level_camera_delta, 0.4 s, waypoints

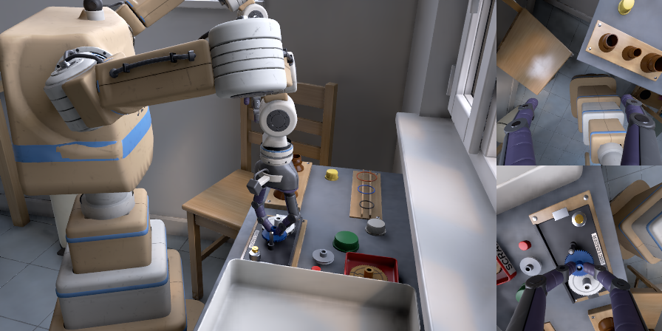R 52 499 759, 0 100 0, -81 0 59, 7, tips 0 -12 146, 0 12 146. L 9 389 1166, 0 100 0, 19 0 -98, 126, tips 0 75 146, 0 -74 147. Base. Camera 1311, 0 43 90, 100 0 0

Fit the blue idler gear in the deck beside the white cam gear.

R500500500500502500505t500496500i500503500 L500500500500500500500 B500500500
